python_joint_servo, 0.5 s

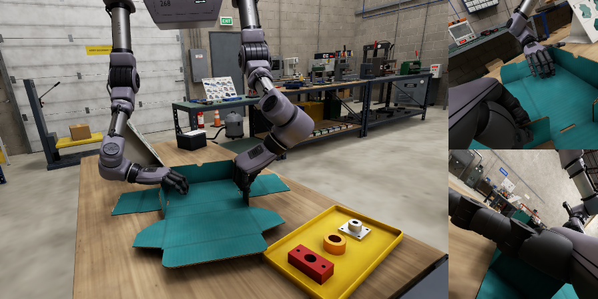R joints 7 3 47 74 -75 -123, 305 -89 -3, 3 48 -88, 5 88 48, 59, tips 123 11 37, 24 86 126, 5 86 125, -14 86 121, -36 86 109. L joints 26 -2 45 41 -85 -90, 426 130 67, -27 -9 -96, -6 100 -7, 0, tips 15 -39 124, 21 -51 124, 5 -51 126, -11 -52 122, -28 -49 109. Torso joints 687. Base. Camera 1075 19 378, -95 8 -30, 11 99 -7
right.servo_j([0.119, 0.053, 0.825, 1.290, -1.314, -2.153])
right.gripper.move(0.059)
right.move_thumb(0.123, 0.011, 0.037)
right.move_index(0.024, 0.086, 0.126)
right.move_middle(0.005, 0.086, 0.125)
right.move_ring(-0.014, 0.086, 0.121)
right.move_little(-0.036, 0.086, 0.109)
left.servo_j([0.451, -0.029, 0.780, 0.713, -1.488, -1.564])
left.gripper.move(0.000)
left.move_thumb(0.015, -0.039, 0.124)
left.move_index(0.021, -0.051, 0.124)
left.move_middle(0.005, -0.051, 0.126)
left.move_ring(-0.011, -0.052, 0.122)
left.move_little(-0.028, -0.049, 0.109)
torso.move(0.687)
base.move(0.000, 0.000, 0.000)

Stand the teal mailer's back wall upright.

right.servo_j([0.131, 0.047, 0.783, 1.284, -1.299, -2.175])
right.gripper.move(0.056)
right.move_thumb(0.124, 0.012, 0.038)
right.move_index(0.024, 0.085, 0.125)
right.move_middle(0.005, 0.080, 0.126)
right.move_ring(-0.015, 0.087, 0.122)
right.move_little(-0.036, 0.085, 0.110)
left.servo_j([0.143, -0.040, 1.282, 0.688, -1.432, -1.611])
left.move_thumb(0.020, -0.071, 0.107)
left.move_index(0.020, -0.037, 0.117)
left.move_middle(0.005, -0.039, 0.119)
left.move_ring(-0.011, -0.045, 0.119)
torso.move(0.686)
